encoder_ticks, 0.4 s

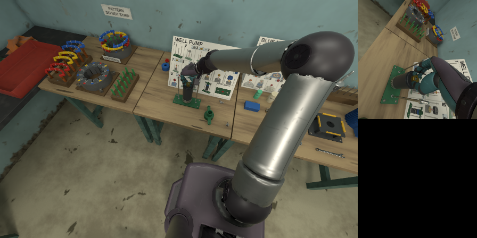R joints 1 41 31 92 15 24 -72, 550 281 171, 13 -4 -99, 25 97 -1, 14, tips 15 32 124, 24 61 125, 5 62 125, -10 42 57, -22 41 52. Torso joints 670. Base. Head 17 61. Camera 5 172 777, 46 14 -88, 29 -96 0
2057,2517,2403,3100,2222,2324,1233,14,15,32,124,24,61,125,5,62,125,-10,42,57,-22,41,52,670,0,0,2048,2237,2743

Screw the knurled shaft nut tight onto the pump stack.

1670,2431,1988,3178,2223,2159,1742,0,19,62,111,21,45,119,6,49,119,-11,42,56,-22,42,51,670,0,0,2048,2237,2743
